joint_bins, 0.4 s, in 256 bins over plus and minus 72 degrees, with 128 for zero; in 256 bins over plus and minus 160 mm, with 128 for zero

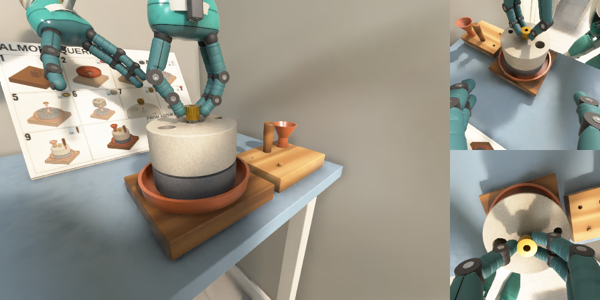R joints 122 22 -84 74 105 -85 131, 476 104 958, 0 1 -100, 58 -82 -1, 17, tips 0 -17 145, 12 17 146, -12 18 146. L joints 70 64 -21 75 -67 105 -165, 519 268 994, -17 -65 -74, -97 26 -1, 126, tips 0 76 146, 12 -74 147, -12 -75 146. Torso joints 431. Base. Head 8 22. Camera 195 13 1004, 92 13 -37, 14 -99 0

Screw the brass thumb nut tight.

130 128 124 128 131 131 185 4 128 129 127 128 130 129 128 127 128 127 128 128 128 128 128 128 254 128 128 128 128 128 128 128 128 128 129 128 128 128 128 128
